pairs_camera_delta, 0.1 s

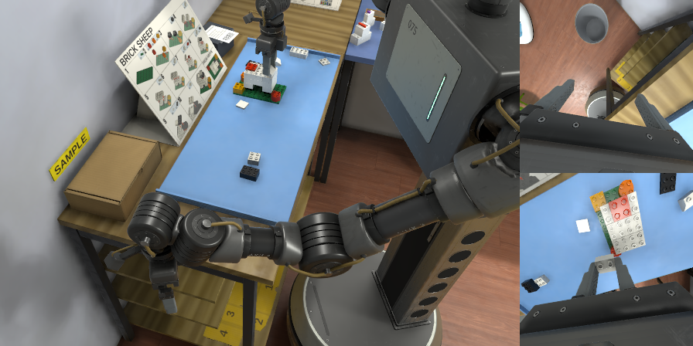R 29 -322 1338, -3 67 74, 42 -66 62, 30. L -183 219 890, -3 67 74, -18 -74 65, 110. Base. Camera 927, 3 -67 -75

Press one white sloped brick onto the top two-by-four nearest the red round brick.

R: position x=+1 y=-17 z=+28 rotation rx=+0.6 ry=-4.3 rz=-4.5 grip=-30 | L: position x=+0 y=+0 z=+0 | base forward=+0 left=+0 turn_left=+0.0
